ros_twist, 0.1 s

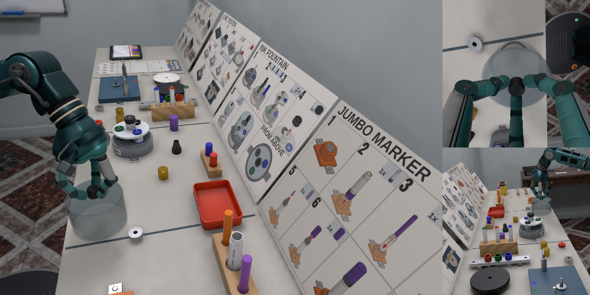R 385 -172 932, 0 0 -100, -72 69 0, 23, tips 0 -19 152, 17 10 152, -17 10 152. Camera 447 -706 1361, 31 78 -55, 94 -34 4

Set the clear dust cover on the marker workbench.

twist: {linear: {x: 0.000, y: 0.000, z: 0.000}, angular: {x: 0.00, y: 0.00, z: 0.00}}
gripper: {position: 0.040}
thumb: {thumb_x: 0.000, thumb_y: 0.000, thumb_z: 0.000}
index: {index_x: 0.004, index_y: 0.012, index_z: -0.004}
middle: {middle_x: -0.013, middle_y: 0.002, middle_z: -0.005}
